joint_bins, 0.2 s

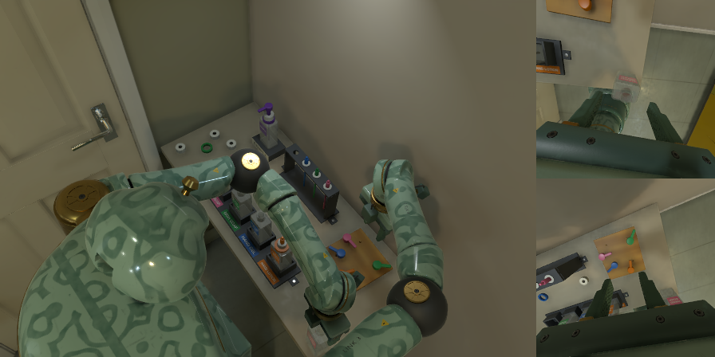R joints 98 9 -107 62 -106 93 -142, 557 -58 1052, 1 1 -100, -25 -97 -1, 43. L joints 89 -12 -105 87 112 -90 114, 319 -132 982, 0 0 -100, -23 -97 0, 73. Torso joints 416. Base. Camera 20 -302 2025, 37 44 -82, 76 -65 -1

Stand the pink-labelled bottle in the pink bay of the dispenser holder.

128 128 128 128 128 128 128 99 117 126 122 120 117 134 123 170 128 128 128 128
